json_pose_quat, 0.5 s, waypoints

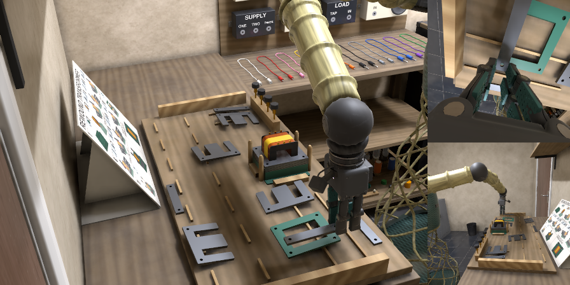R 769 205 88, -6 2 -100, -27 -96 0, 19. Camera 1353 739 728, -41 -76 -51, -86 50 -5
{"arm": {"position": [0.769, 0.205, 0.088], "rotation": [0.004, -0.990, 0.138, 0.033], "gripper": 0.019}}

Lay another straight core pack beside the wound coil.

{"arm": {"position": [0.687, 0.043, 0.131], "rotation": [0.002, -0.992, 0.129, 0.012], "gripper": 0.009}}
